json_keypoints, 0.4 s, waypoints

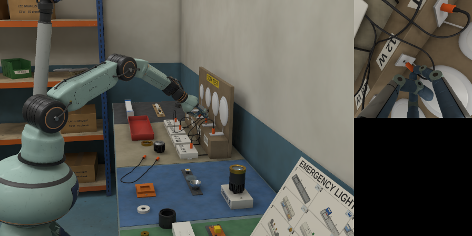R 670 465 141, 72 12 -68, 67 9 74, 16, tips 0 28 101, 7 6 148, -10 6 147. Base. Camera 180 -1383 673, 18 95 -27, 98 -19 0
{"arm": {"points": [583.4, 449.8, 222.1, 658.1, 463.2, 127.4, 682.5, 466.3, 154.1], "thumb": [0.0, 28.3, 101.4], "index": [6.6, 5.6, 147.8], "middle": [-9.7, 6.4, 146.9]}, "base": [0.0, 0.0, 0.000]}

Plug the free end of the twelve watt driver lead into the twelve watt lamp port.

{"arm": {"points": [585.0, 447.2, 217.4, 661.7, 460.0, 125.4, 677.0, 462.4, 141.1], "thumb": [0.0, 28.1, 101.8], "index": [-5.0, 3.7, 141.8], "middle": [0.9, 4.9, 142.2]}, "base": [-0.1, 0.1, 0.000]}
